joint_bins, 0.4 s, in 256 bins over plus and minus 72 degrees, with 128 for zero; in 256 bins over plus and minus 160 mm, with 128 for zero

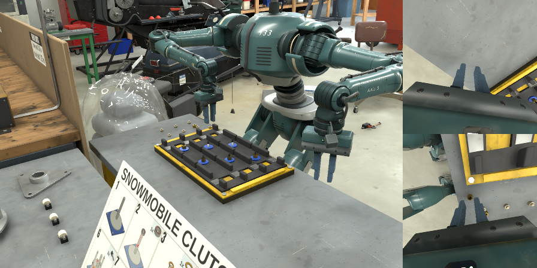R joints 90 32 -108 134 77 -77 8, 273 -89 44, 0 0 -100, 100 10 0, 21. L joints 118 96 -119 99 87 -89 -145, 345 539 103, 1 0 -100, 51 -86 0, 21. Torso joints 315. Base. Camera 1019 1070 585, -48 -78 -40, -84 54 -5

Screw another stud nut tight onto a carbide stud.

126 128 126 127 125 129 127 48 128 128 128 128 128 128 128 48 128 128 128 128
